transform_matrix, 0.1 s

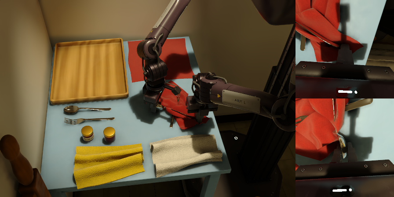R 418 -28 17, 0 -1 -100, 48 88 -1, 12. L 255 51 14, 0 -1 -100, -100 1 0, 0. Base. Camera 548 810 1039, -8 -65 -75, -99 12 0
right matrix: -0.876 0.482 0.004 0.418 0.482 0.876 -0.009 -0.028 -0.008 -0.005 -1.000 0.017; gripper: 0.012
left matrix: -0.007 -1.000 0.004 0.255 -1.000 0.007 -0.009 0.051 0.009 -0.004 -1.000 0.014; gripper: 0.000
base: 0.000 0.000 0.000

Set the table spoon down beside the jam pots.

right matrix: -0.876 0.482 0.001 0.418 0.482 0.876 -0.008 -0.028 -0.005 -0.007 -1.000 0.016; gripper: 0.009
left matrix: -0.007 -1.000 0.003 0.254 -1.000 0.007 -0.009 0.051 0.009 -0.004 -1.000 0.013; gripper: 0.001
